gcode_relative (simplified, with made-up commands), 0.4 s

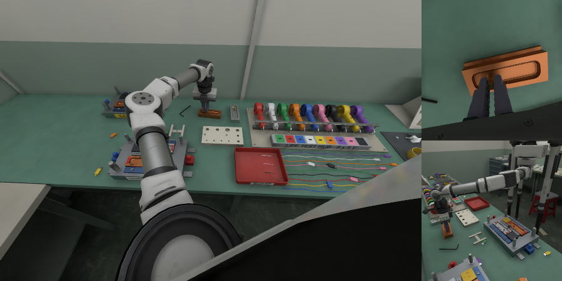R 846 -244 42, 0 0 -100, -53 -85 0, 8. Base. Head -22 52. Camera 239 -28 592, 57 -23 -79, -38 -93 0

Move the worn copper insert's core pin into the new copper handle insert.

G91 G1 X0.1 Y0.1 Z-13.6 A0.0 B0.0 C0.0 S0.4
